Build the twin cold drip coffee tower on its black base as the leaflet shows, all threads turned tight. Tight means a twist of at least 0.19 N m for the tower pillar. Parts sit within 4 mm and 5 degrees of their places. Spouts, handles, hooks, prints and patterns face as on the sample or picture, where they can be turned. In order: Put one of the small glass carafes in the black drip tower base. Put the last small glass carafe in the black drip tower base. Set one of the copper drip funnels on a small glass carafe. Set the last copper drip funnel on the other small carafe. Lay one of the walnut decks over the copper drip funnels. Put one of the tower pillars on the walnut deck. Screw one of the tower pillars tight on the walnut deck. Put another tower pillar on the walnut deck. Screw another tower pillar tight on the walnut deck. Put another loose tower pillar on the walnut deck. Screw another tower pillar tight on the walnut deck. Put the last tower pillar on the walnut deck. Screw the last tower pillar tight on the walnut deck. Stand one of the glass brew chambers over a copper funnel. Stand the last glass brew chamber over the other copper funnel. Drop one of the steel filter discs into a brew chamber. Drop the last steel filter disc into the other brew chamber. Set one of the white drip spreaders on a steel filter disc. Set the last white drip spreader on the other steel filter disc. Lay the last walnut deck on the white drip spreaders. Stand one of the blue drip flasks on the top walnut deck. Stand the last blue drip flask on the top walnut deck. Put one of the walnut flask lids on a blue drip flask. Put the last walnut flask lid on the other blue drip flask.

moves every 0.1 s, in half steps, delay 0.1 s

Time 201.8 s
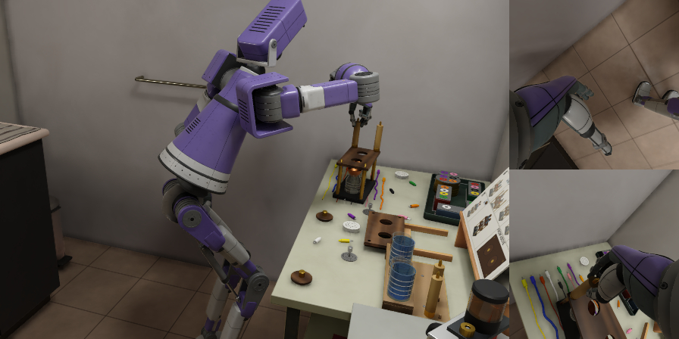C521 R613628709500600500598500520016t513530624i525562625m507560625r490540560e595576627 L453760733475560424492420440096t515512623i521394624m504394625r487393622e439653716

R498500501500588500500
R500500500500566500500t510530487m498484492r500501498
R499500498500536500500
Rt514530488m497482492r500501498
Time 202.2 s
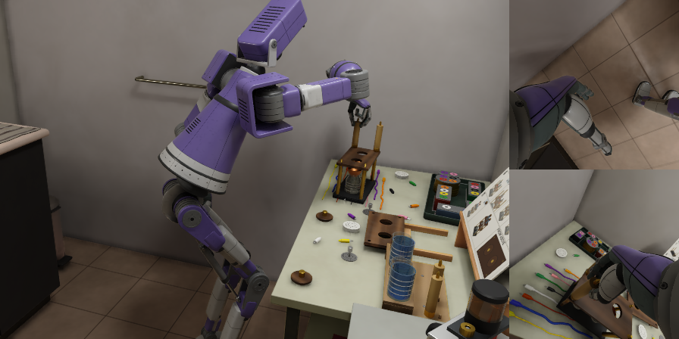C521 R613628710500600500594500466015t508531623i525560625m508561625r490542558e590577642 L453760733475560424492420440096t515512623i521394624m504394625r487393622e439653716

R499498498500502500500
hold
Rt515530488m500485493r500501499
hold
hold
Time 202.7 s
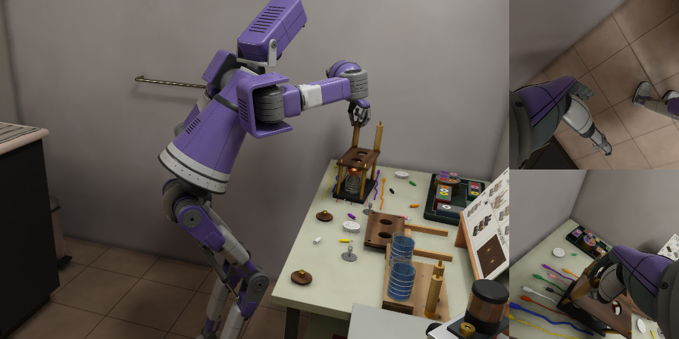C521 R613628710500600500593500464014t509531624i525560625m505559625r490543556e589577643 L453760733475560424492420440096t515512623i521394624m504394625r487393622e439653716

R502496499t515530487i495485494
Ri495484494m500489494
hold
hold
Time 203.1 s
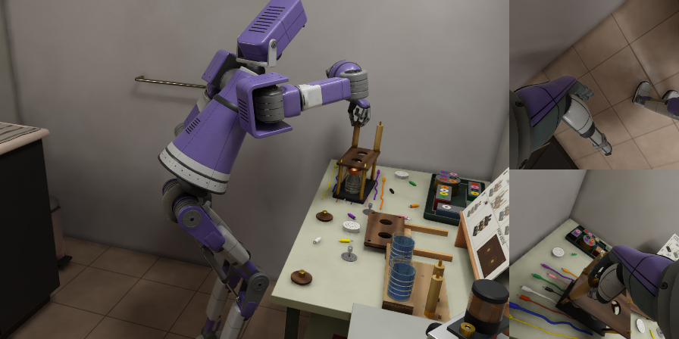C521 R613628709500600500593500464014t512531624i523562625m505556625r490543555e589577643 L453760733475560424492420440096t515512623i521394624m504394625r487393622e439653716

R503498503500498500500t508516495i499491497m500495497
R503498503500490500500t500499500i501500500m501500500e501490496
R503498503500474500500i500501500m500501500
R501498504502456499500t500499500i500502500m500502500
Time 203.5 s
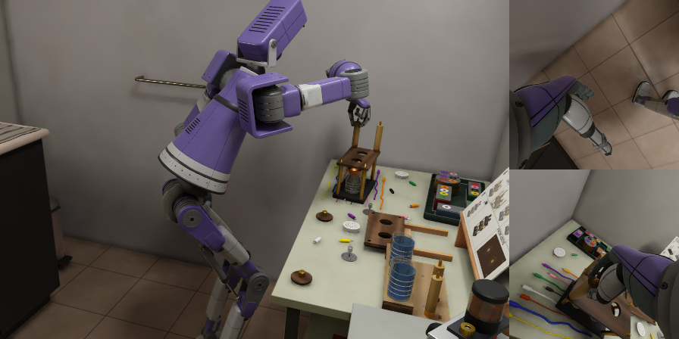C521 R613628709500600500595500469017t511528624i524563625m505557625r490543555e590576642 L453760733475560424492420440096t515512623i521394624m504394625r487393622e439653716

R501498504502440499500t501499500i500502500m500502500
R501498504500432500500t501499500i500503500m500503500
R501500502500436500500t502494500i500508500m500512500r500498504e516496446
R500500500500446500500t503494500i500506500m501513500r500497506
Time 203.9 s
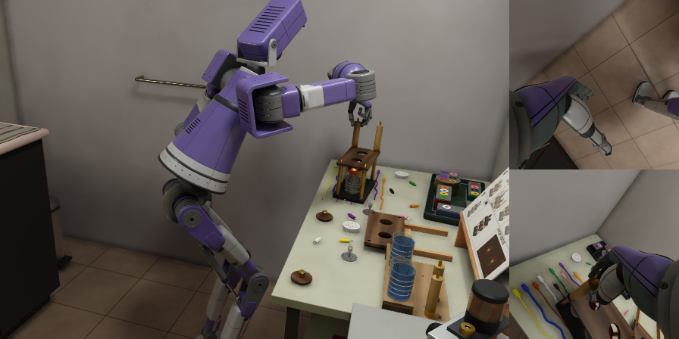C521 R613628710501600500599499511022t512526624i523566625m505561625r490543556e593576633 L453760733475560424492420440096t515512623i521394624m504394625r487393622e439653716

R500500500501468502500t503497500i500503500m501509500r500498507
R500500500m501502500r500499506
R500500500500498500500r500500504
Rt500501500r500500503
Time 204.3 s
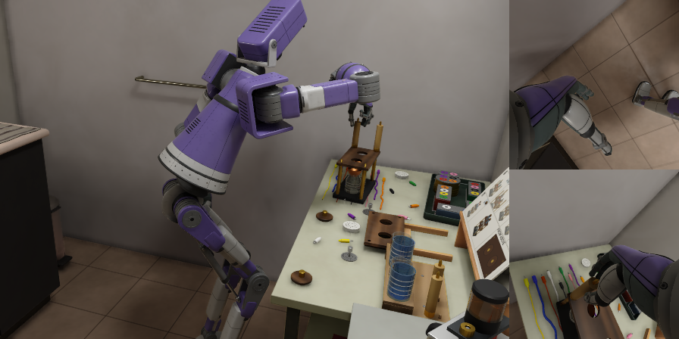C521 R613628710500600500595500530034t515522624i523571625m506572625r490540564e595575626 L453760733475560424492420440096t515512623i521394624m504394625r487393622e439653716

Rt500503500i500498500m500498500
R499500502t500505500i500495500m500496500
R497500505m500496500
Rt500504500i500495500m500496500
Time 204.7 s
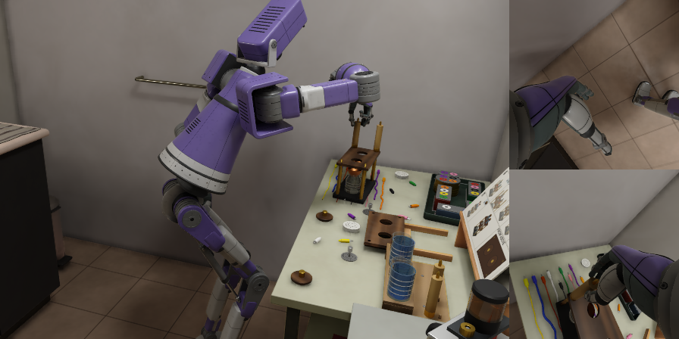C521 R613628710500600500595500530029t515525624i523568625m506569625r490540566e595575626 L453760733475560424492420440096t515512623i521394624m504394625r487393622e439653716

R500500500501504502500t500504500i500495500m500496500
R500500500500522500500t500501500i500495500m500496500
R500502500500544500500t500499500i500495500m500496500
R501502502500564500500i500500499m500496500
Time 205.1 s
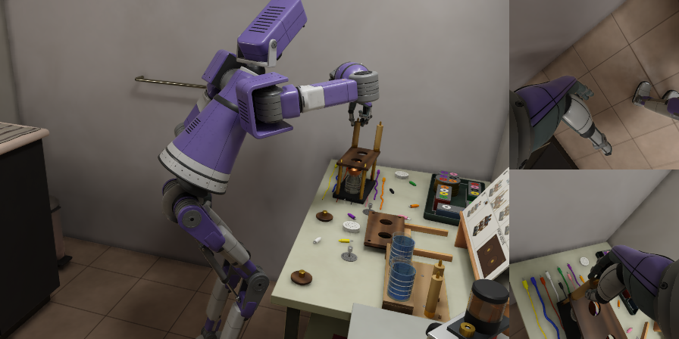C521 R613628710500600500598500521021t515527625i524562626m506564625r490540566e594575628 L453760733475560424492420440096t515512623i521394624m504394625r487393622e439653716

R500502500500574500500t501506499i500497499m500499499e477498568
R500500500500570500500t502518495i499492497m500494497r500500498
R498498501500556500500t503528490i498486495m499488494r500500497
R500498500500534500500t503523492i498489496m499489495r500500497
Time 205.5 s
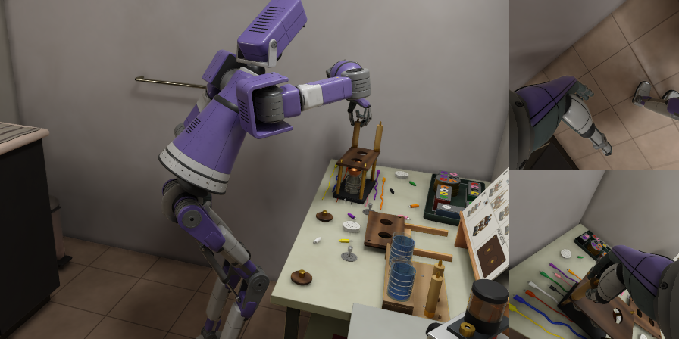C521 R613628710500600501596500473018t514529624i524561625m506563625r490540565e590576640 L453760733475560424492420440096t515512623i521394624m504394625r487393622e439653716

Rt504520494m500490496r500500497
R499498498t506521493m500489495r500500497
Rt506524491i497488496m500488495r500500497
Rt505520494i498490497m500490496
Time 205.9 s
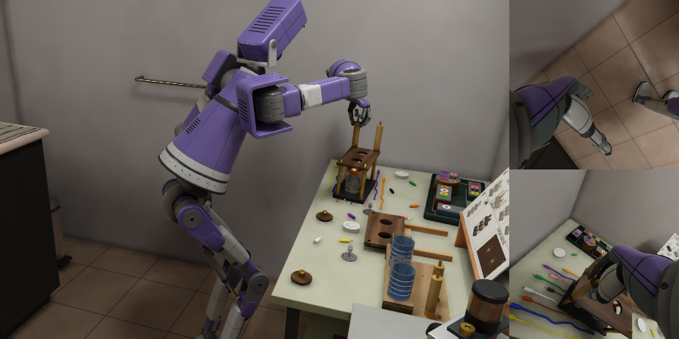C521 R613628711500600501593500463016t513530624i524560625m506563625r490541561e589576644 L453760733475560424492420440096t515512623i521394624m504394625r487393622e439653716

Rt501507499i499497499m500497499r500500501
Rt500499500i500501500m500501500r500500502
Rt500499500
Rt500498500i500502500m500502500
Rt500498500i500502500m500502500
Rt500495500i500507500m500506500r500500501
Rt501490500i499513500m500511500r500500502
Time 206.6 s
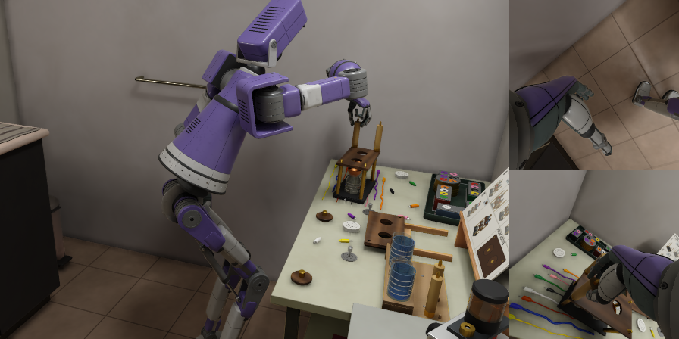C521 R613628710500600501593500463022t513527624i525563625m506566625r490541562e589576644 L453760733475560424492420440096t515512623i521394624m504394625r487393622e439653716

Rt502491500i499512500r500500503
Rr500500503
hold
hold
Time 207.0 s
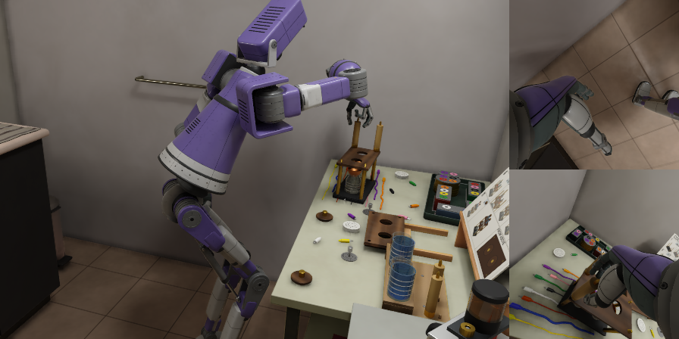C521 R613628710500600501593500463044t514518624i524576625m506576625r490540565e589576644 L453760733475560424492420440096t515512623i521394624m504394625r487393622e439653716

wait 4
R500502500
hold
hold
hold
Rt501495500i500505500m500505500
hold
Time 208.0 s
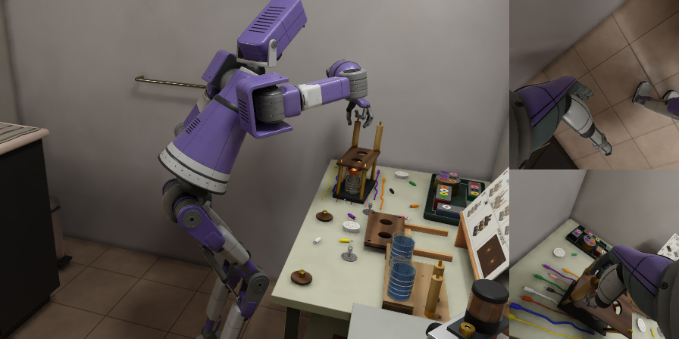C521 R613628710500600501593500463045t514517624i524577625m506577625r490540566e589576644 L453760733475560424492420440096t515512623i521394624m504394625r487393622e439653716

hold
hold
Rt500499500
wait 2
R500498500
R500492500
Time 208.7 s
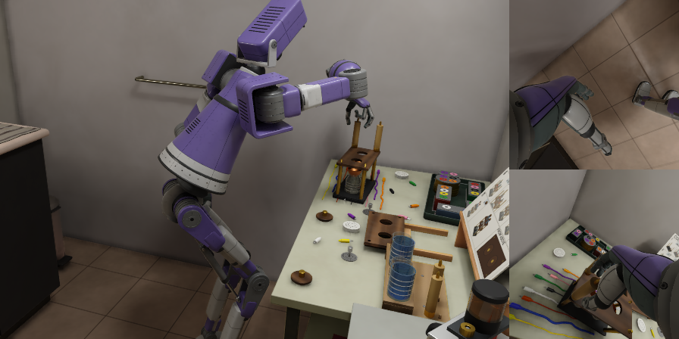C521 R613628710500600501593500463055t515512624i524581625m506581625r490540566e589576644 L453760733475560424492420440096t515512623i521394624m504394625r487393622e439653716

R500484500
R500468500
R500446500
R502448477e500456477
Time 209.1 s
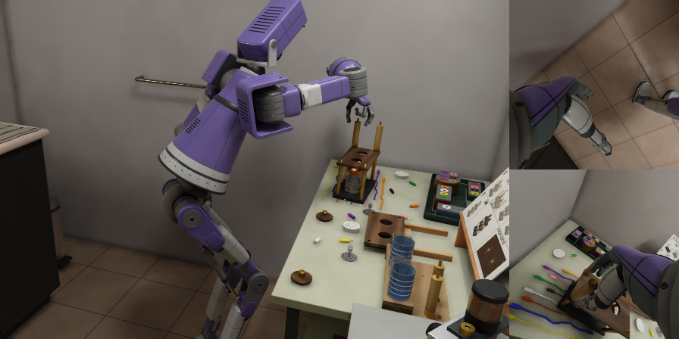C521 R613625710500600501593500464055t515512624i524581625m506581625r490540566e589575644 L453760733475560424492420440096t515512623i521394624m504394625r487393622e439653716

R503476435498498501500e516456436
R508504400498496501500e531480400
R509516386500496500500e535504385
R509516388500496500500
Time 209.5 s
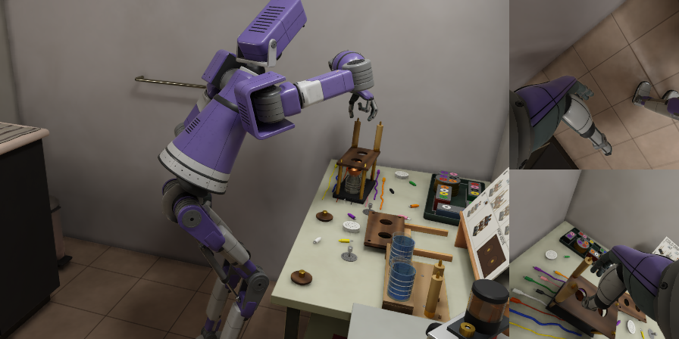C521 R614619699500600500594500465055t515512624i524581625m506581625r490540566e591568632 L453760733475559424492420440096t515512623i521394624m504394625r487393622e439653716

R507516388500496500500
R507518388498496501500
R508518384498496501500
R509518386499496502500e490512385
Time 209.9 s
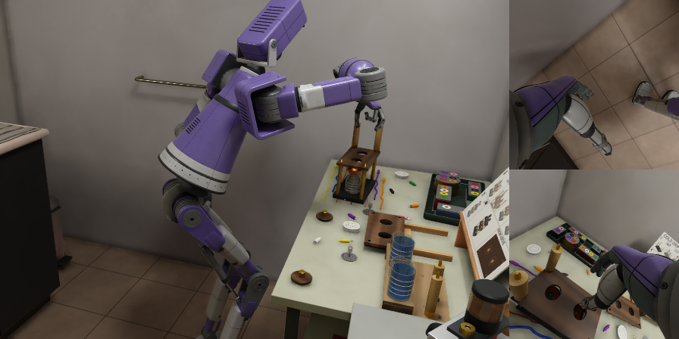C521 R615622676501600501595499468055t515512624i524581625m506581625r490540566e596571608 L453760733475559424492420440096t515512623i521394624m504394625r487393622e439653716

R507516388499496502500e480510381
R507516388500496500500e470514382
R508516390500496500500e461518386
R507518386498496501500
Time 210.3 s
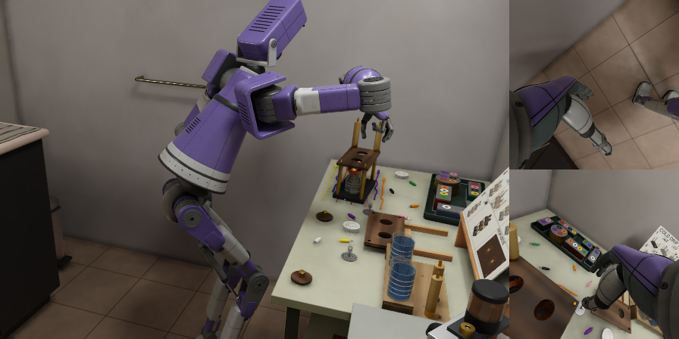C521 R617626653500600501596500471055t515512624i524581625m506581625r490540566e592573584 L453760733475560424492420440096t515512623i521394624m504394625r487393622e439652716

R507514388498496501500
R508516390500496500500
R508518390500496500500
R507518388500496500500
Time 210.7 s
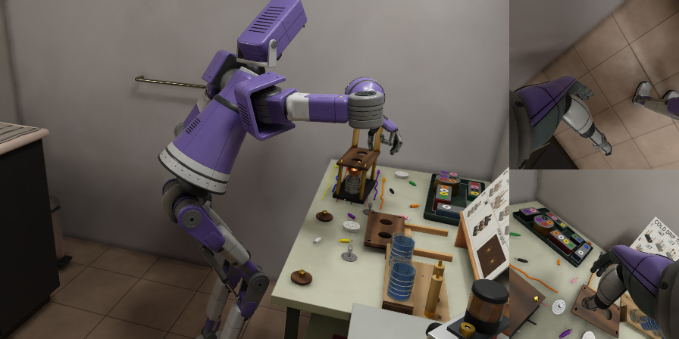C521 R618629629500600500597500474055t515512624i524581625m506581625r490540566e580580561 L453760733475559424492420440096t515512623i521394624m504394625r487393622e439653716

R507516388498496501500
R509516388500496500500
R509516386500496500500
R509516386500496500500
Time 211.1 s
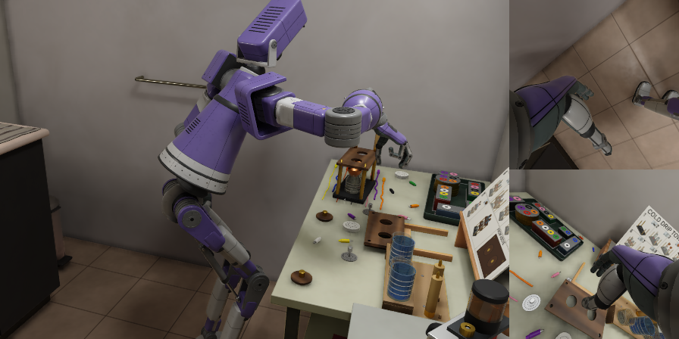C521 R620633606500600500597500477055t515512624i524581625m506581625r490540566e561587544 L453760733475560424492420440096t515512623i521394624m504394625r487393622e439653716

R507516388500496500500e407528463
R507516388500496500500e416530471
R507516388499496498500e424530481
R506518384498496501500
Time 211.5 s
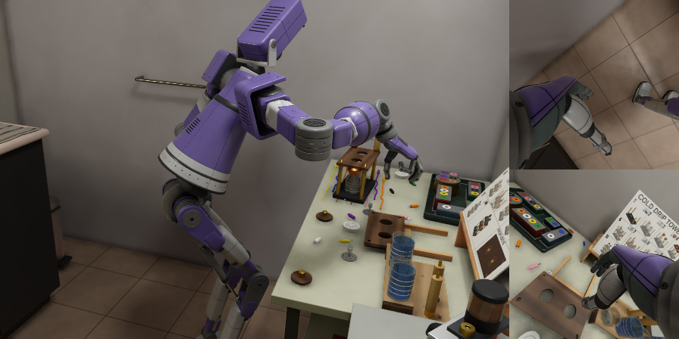C521 R621636586500600501598500480055t515512624i524581625m506581625r490540566e542593535 L453760733475560424492420440096t515512623i521394624m504394625r487393622e439653716

R509518386498496501500
R509518386500496500500
R508514390499496498500e462512496
R507516388499496498500e470512498
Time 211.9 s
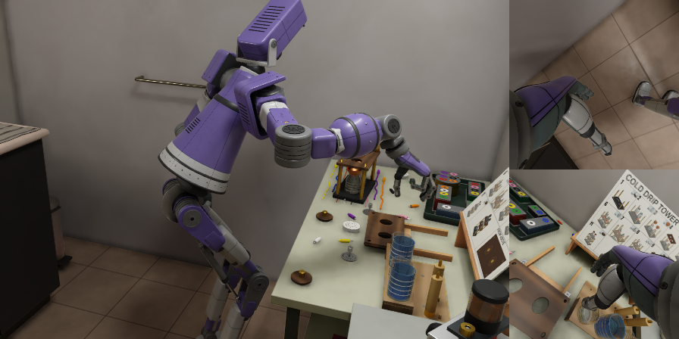C521 R623640559500600501599501483055t515512624i524581625m506581625r490540566e530597532 L453760733475560424492420440096t515512623i521394624m504394625r487393622e439652716

R507516388500496500500e485510500
R507516386498496501500e492506500
R507518388498496501500e504504501
R507518388498496499500e511504501
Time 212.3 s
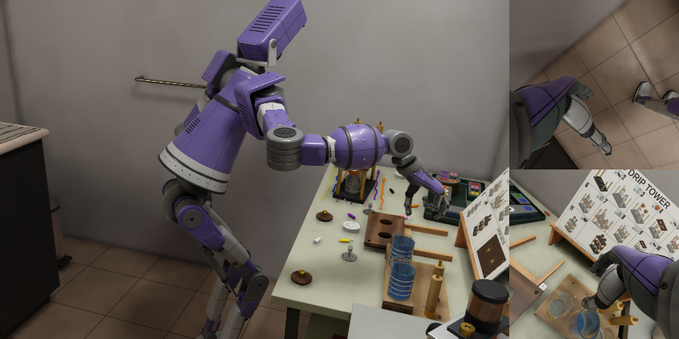C521 R624643536500600501599501486055t515512624i524581625m506581625r490540566e526599532 L453760733475560424492420440096t515512623i521394624m504394625r487393622e439652716

R508516390499496498500e523502502
R506514399500496500500
R507512411498496499500
R505510432
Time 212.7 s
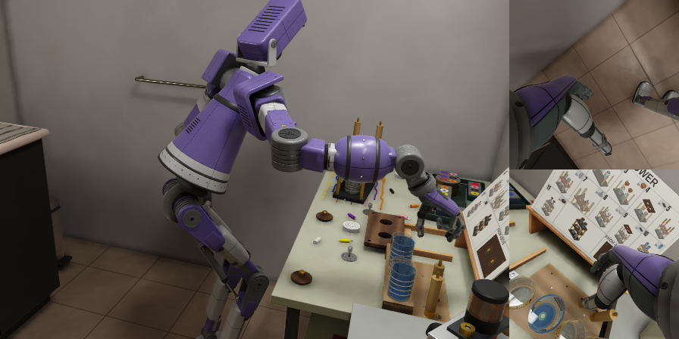C521 R626646514500600501599500489055t515512624i524581625m506581625r490540566e530599533 L453760733475560424492420440096t515512623i521394624m504394625r487393622e440652716

R502506454
R502502477
R500502492500500500500
hold
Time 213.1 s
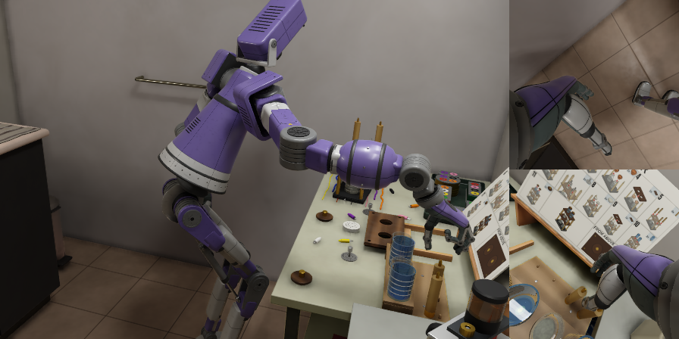C521 R627648503500600500599500490055t515512624i524581625m506581625r490540566e535598533 L453760733475560424492420440096t515512623i521394624m504394625r487393622e440652716

hold
hold
hold
R500514500t500505500i500495500m500495500
R500530500
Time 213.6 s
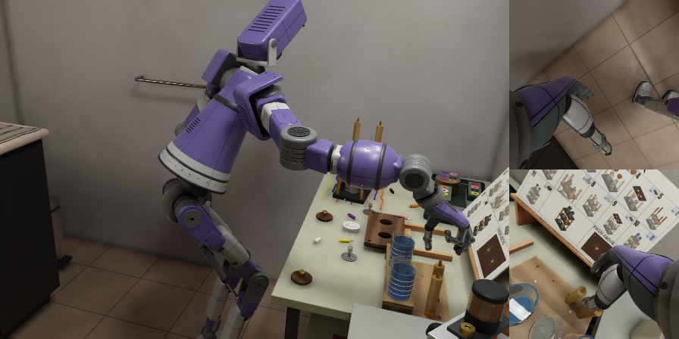C521 R626648503500600500599500490055t515512624i524581625m506581625r490540566e535598533 L453760733475560424492420440096t515512623i521394624m504394625r487393622e440652716

R500542500501500502500t500505500i500495500m500495500
R502544499t500504500i500495500m500495500
R502544501t500504500i500495500m500495500
R500540500t500504500i500495500m500495500
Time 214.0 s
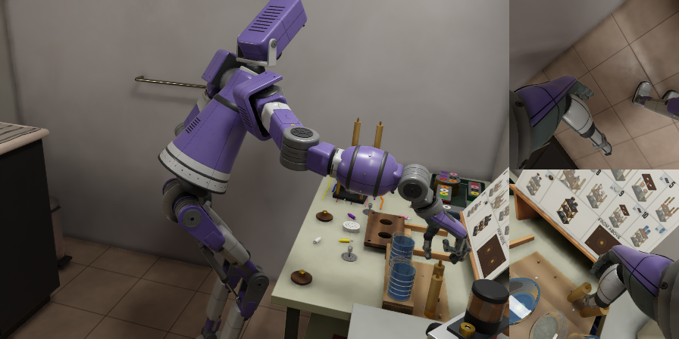C521 R626656503499600500599501490043t515517624i524575625m506575625r490540566e536599534 L453760733475560424492420440096t515512623i521394624m504394625r487393622e440652716

R498532501t500504500i500495500m500495500
R500524500t500504500i500495500m500495500e503514503
R500512500t500504500i500495500m500495500e499512502
Rt500504500i500495500m500495500e498504501
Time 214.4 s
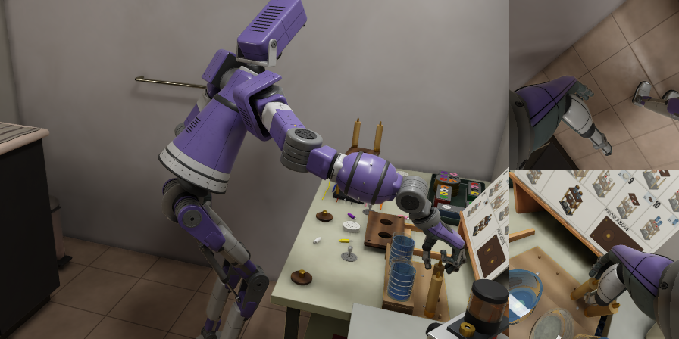C521 R627662503500600500600500490032t515522624i524569625m506569625r490540566e537600534 L453760733475560424492420440096t515512623i521394624m504394625r487393622e440652716

Rt499504500i500495500m500495500
Rt499504500i500495500m500495500
Rt500505500i500495500m500495500
Rt500501500i500495500m500498500
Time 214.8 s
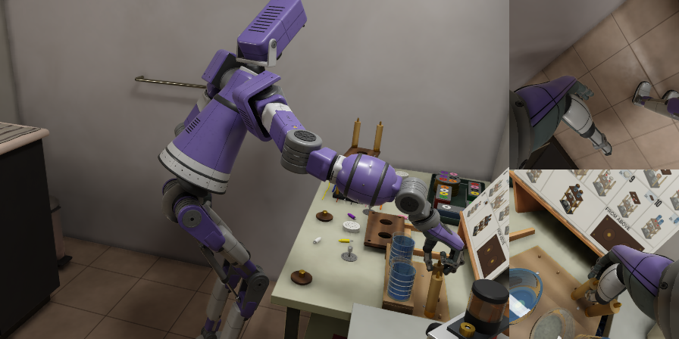C521 R626663503500600500599500490021t515526624i524563625m506563625r490540566e537601534 L453760733475560424492420440096t515512623i521394624m504394625r487393622e439652716

Rt501506499i499498499m500498499
Rt501513496i499495498m500495497r500500497
Rt502519494i498493497m500493496
Rr500500497
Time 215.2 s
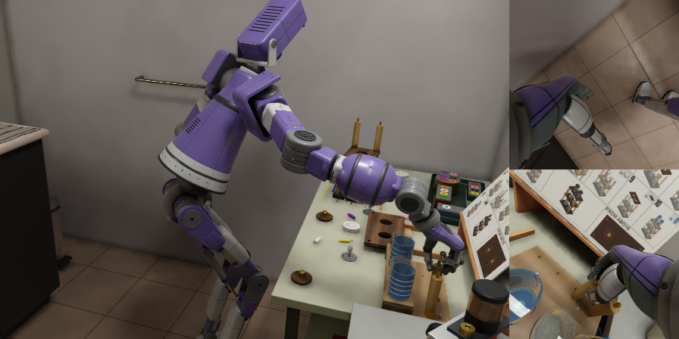C521 R626663503500600500599500490019t515528624i524561625m506561625r490540565e537601534 L453760733475560424492420440096t515512623i521394624m504394625r487393622e439652716

Rt501517495i498491497m499491497r500500497
hold
Ri499490497r500500497
R500494500
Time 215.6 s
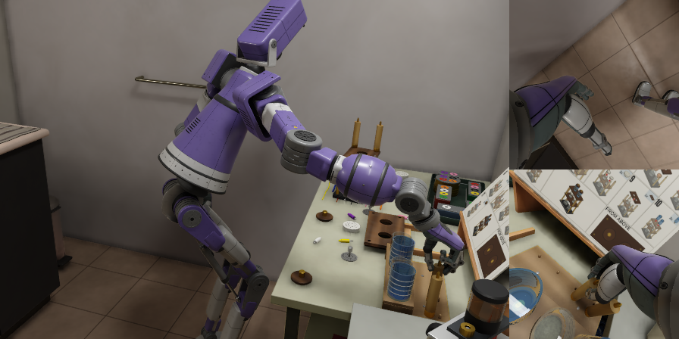C521 R626663503500600500599500490017t515529624i524561625m506561625r490541561e537601534 L453760733475560424492420440096t515512623i521394624m504394625r487393622e439652716

R500490500r500501497
R500482500
R501474502500498500500
R504460515500490500500r500501498
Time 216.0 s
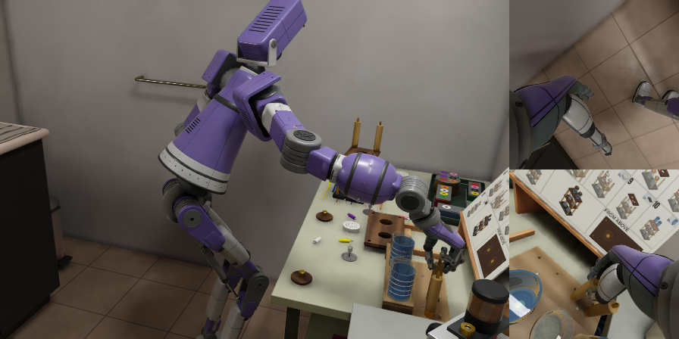C521 R626661503500600500599500490017t515529624i524560625m506561625r490541557e537600534 L453760733475560424492420440096t515512623i521394624m504394625r487393622e439652716

R508454529500480500500
R512462544500470500500
R515476556500464500500
R516482560500460500500
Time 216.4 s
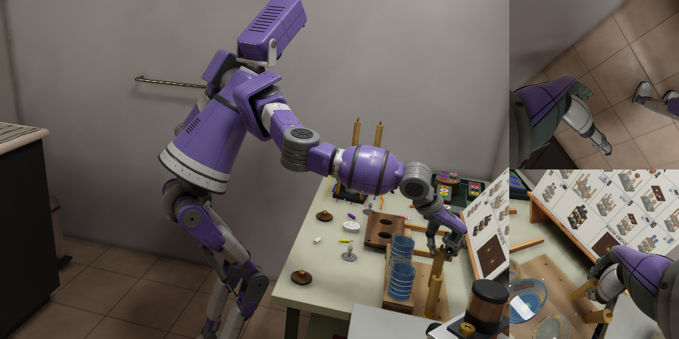C521 R628653508500600500600500503017t515529624i524560625m506561625r490542556e536599534 L453760733475560424492420440096t515512623i521394624m504394625r487393622e439652716

R514484560500460500500
R512486561500460500500
R514486560500460500500
R514484560500460500500
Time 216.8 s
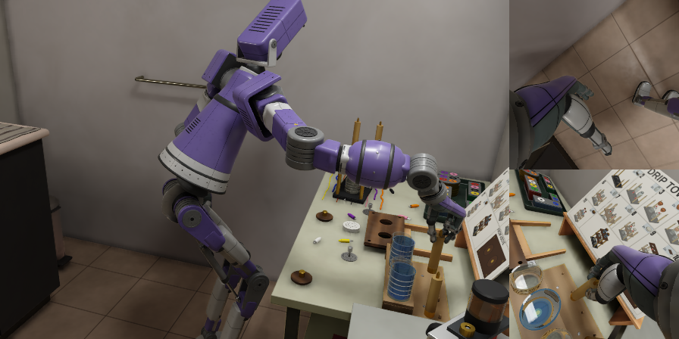C521 R630650519500600500596500527017t515529624i524560625m506561625r490542556e539598534 L453760733475560424492420440096t515512623i521394624m504394625r487393622e439652716

R513484563502460499500
R510486561502460501500
R510486561500460500500
R510484561500460500500
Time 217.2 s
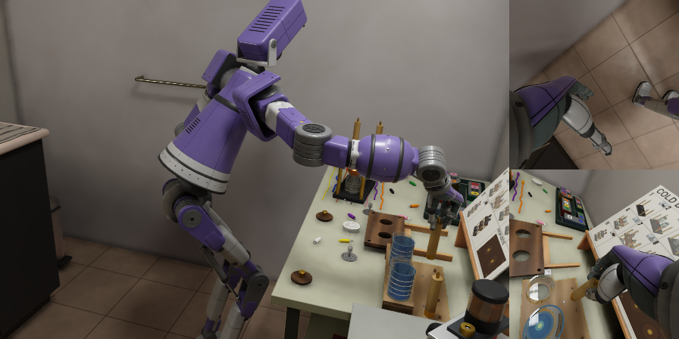C521 R633647534500600500582500557017t515529624i524560625m506561625r490542556e545596536 L453760733475560424492420440096t515512623i521394624m504394625r487393622e439652716

R508486562500460500500
R506486562501460502500
R505486563501460502500
R505484563500460500500
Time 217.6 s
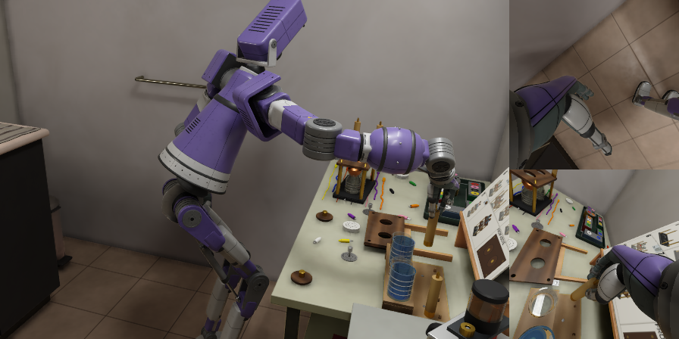C521 R635644547500600499563501578017t515529624i524560625m506561625r490542556e551592538 L453760733475560424492420440096t515512623i521394624m504394625r487393622e439652716

R505484565502460499500
R503484564502460499500
R501486564500460500500
R499486565500460500500
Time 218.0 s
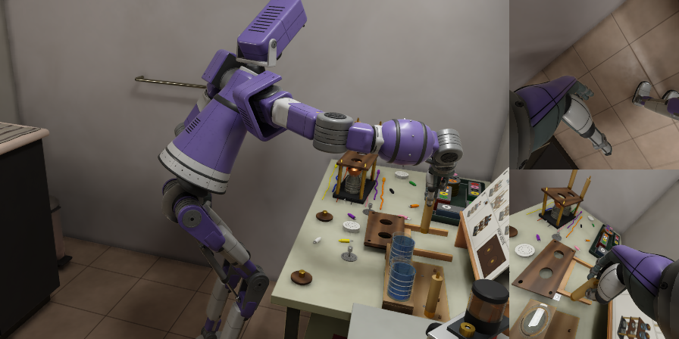C521 R636641560500600500538500593017t515529624i524560625m506561625r490542556e558589541 L453760733475560424492420440096t515512623i521394624m504394625r487393622e439652716

R497484567500460500500
R495484566501460502500
R493484568501460502500
R493486566500462500500
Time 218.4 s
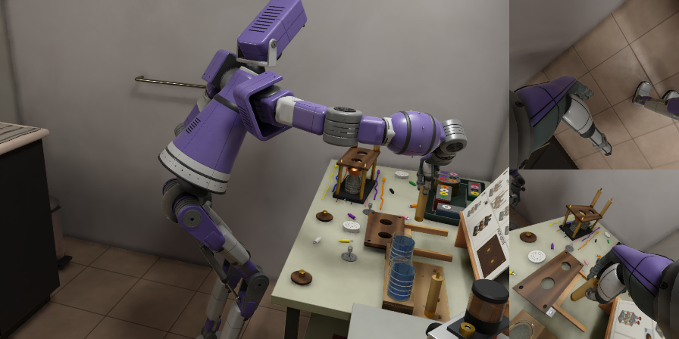C521 R636638574500600500509500600017t515529624i524560625m506561625r490542556e565586546 L453760733475560424492420440096t515512623i521394624m504394625r487393622e439652716

R492486569500460500500
R489484567500460500500e531480531
R488486570500460500500
R487484568502462499500
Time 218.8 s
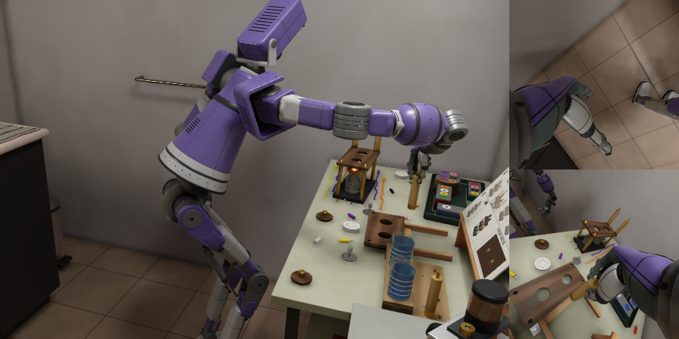C521 R634635588500600499481501598017t515529624i524560625m506561625r490542556e571583551 L453760733475560424492420440096t515512623i521394624m504394625r487393622e439652716

R484486571501460502500
R484484571501460502500
R480484572500460500500e531484537
R478486570500460500500e527478538
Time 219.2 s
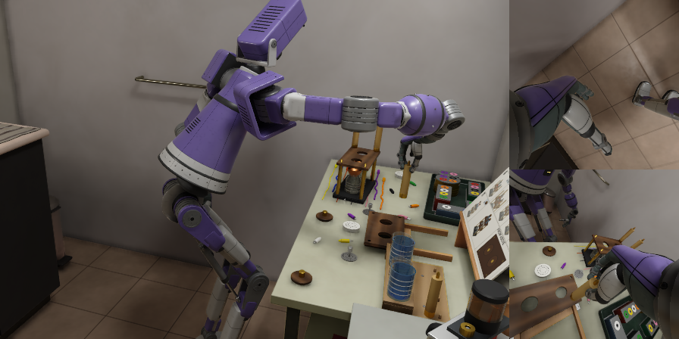C521 R631632602500600500454500589017t515529624i524560625m506561625r490542556e578580558 L453760733475560424492420440096t515512623i521394624m504394625r487393622e440652716

R476486571500460500500
R476484573502460499500
R474484573501460502500
R472486574501460502500
